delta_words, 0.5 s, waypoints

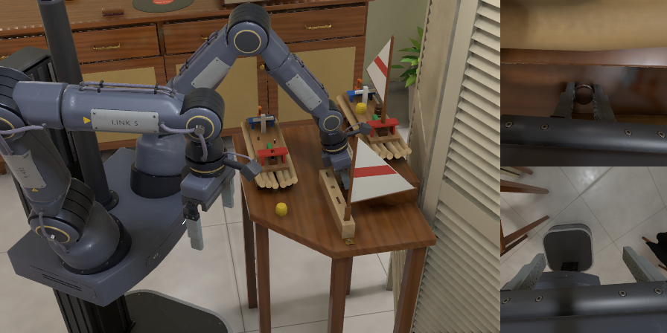R -94 686 769, 0 100 0, -42 0 -91, 110. L 224 971 1236, 27 96 3, 9 0 -100, 24. Base. Camera 990, -2 59 80, 100 4 0

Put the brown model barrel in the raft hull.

R right 0 L left 5 up 30 away 3 cw 5 close 12 B500500500
